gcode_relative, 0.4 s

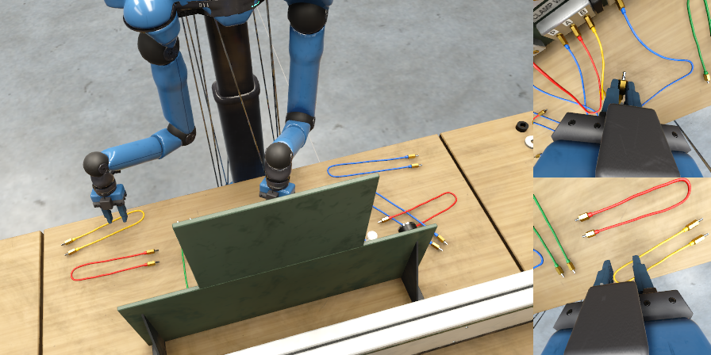R 298 -490 132, 25 -4 -97, -17 -99 0, 37. L 468 2 195, 26 -14 -95, -61 -79 -5, 15. Base. Camera 1206 -140 1473, -57 10 -82, 24 97 -6

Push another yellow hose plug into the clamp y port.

T2 G91 G1 X56.7 Y33.5 Z-4.0 A-4.2 B-1.9 C30.8 S0.0
